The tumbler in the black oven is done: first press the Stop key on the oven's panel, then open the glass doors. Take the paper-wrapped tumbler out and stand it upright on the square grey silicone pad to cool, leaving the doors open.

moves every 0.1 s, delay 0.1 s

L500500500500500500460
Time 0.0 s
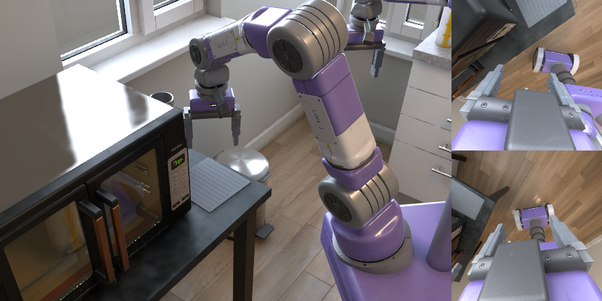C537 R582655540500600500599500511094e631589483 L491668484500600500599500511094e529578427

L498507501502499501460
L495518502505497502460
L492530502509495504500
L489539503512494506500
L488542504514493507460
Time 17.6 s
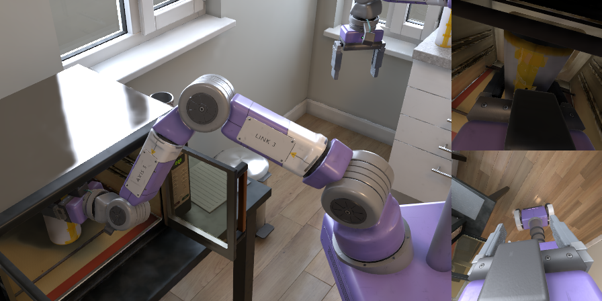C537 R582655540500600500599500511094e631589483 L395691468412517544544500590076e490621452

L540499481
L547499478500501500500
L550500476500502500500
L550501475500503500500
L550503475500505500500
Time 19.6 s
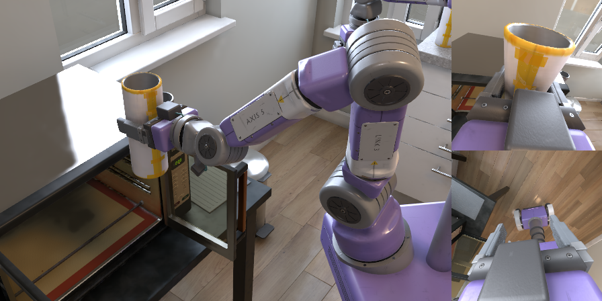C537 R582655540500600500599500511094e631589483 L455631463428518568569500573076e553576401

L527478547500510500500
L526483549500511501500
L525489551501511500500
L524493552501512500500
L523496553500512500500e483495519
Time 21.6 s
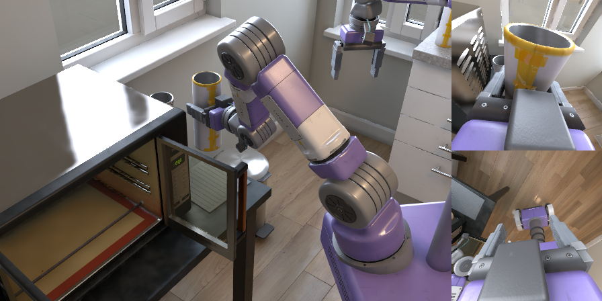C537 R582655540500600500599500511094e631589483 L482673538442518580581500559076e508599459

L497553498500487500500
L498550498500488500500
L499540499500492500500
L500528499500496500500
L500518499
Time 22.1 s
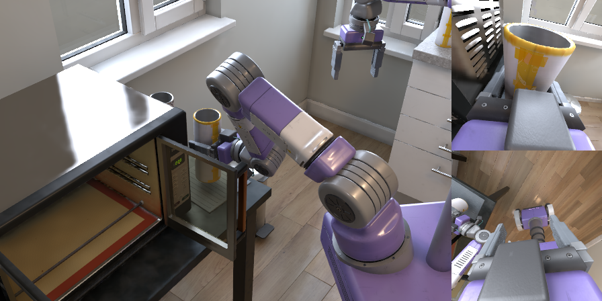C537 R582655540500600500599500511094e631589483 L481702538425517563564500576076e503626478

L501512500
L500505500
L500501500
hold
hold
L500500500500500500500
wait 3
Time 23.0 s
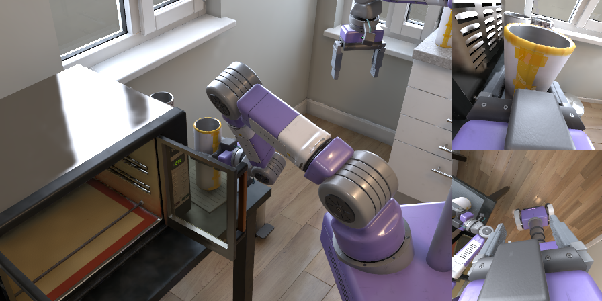C537 R582655540500600500599500511094e631589483 L481709538423517562563500578076e503631480

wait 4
L500500500500500500518
hold
hold
hold
L501498499
L507492494499500498500
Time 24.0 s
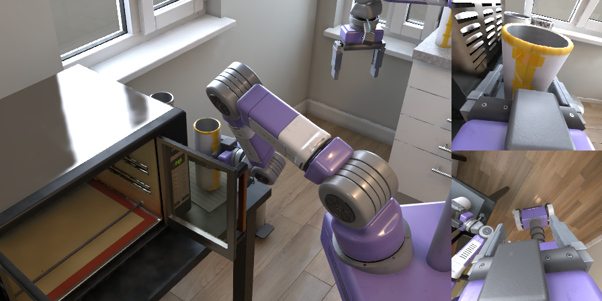C537 R582655540500600500599500511094e631589483 L481709537423517562563500578094e503631480

L514483489497499497500
L520473485496499495500
L522466484495500494500
L518461485494500492500
L514458488493500491500
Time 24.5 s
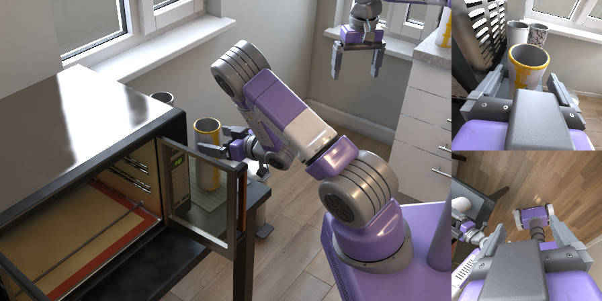C537 R582655540500600500599500511094e631589483 L490696530425528560563500578094e506617475

L512456491493500491500
L510459493493500491500
L508468494494500492500
L506479496496500495500
L502490499
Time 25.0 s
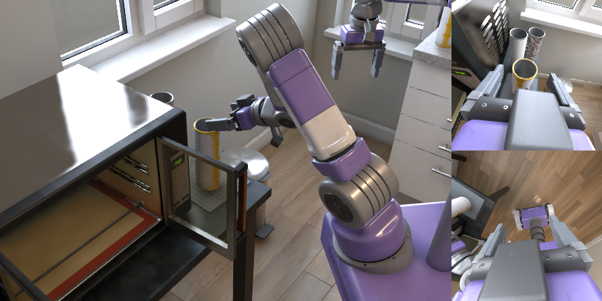C537 R582655540500600500599500511094e631589483 L495676526431546556563500578094e517590454

hold
hold
hold
L500500499500500499500
hold
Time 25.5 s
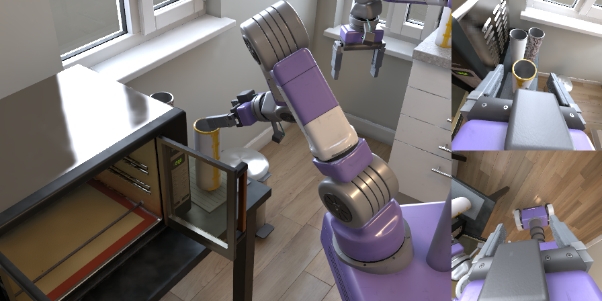C537 R582655540500600500599500511094e631589483 L496674526431547555563500578094e519587451

L500500500500500500500
hold
hold
hold
hold
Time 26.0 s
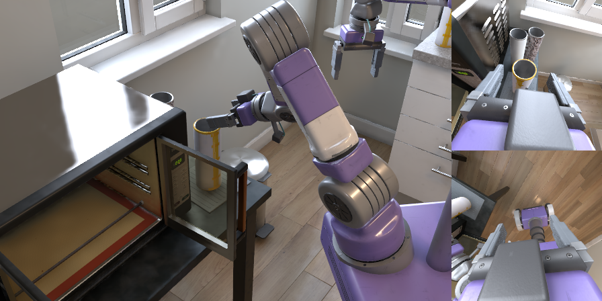C537 R582655540500600500599500511094e631589483 L496674526431547555563500578094e519587451

hold
hold
hold
hold
hold
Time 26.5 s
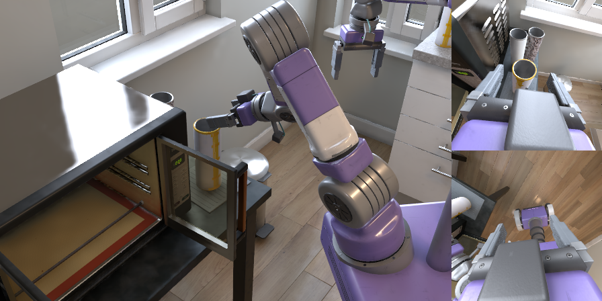C537 R582655540500600500599500511094e631589483 L496674526431547555563500578094e519587451

done
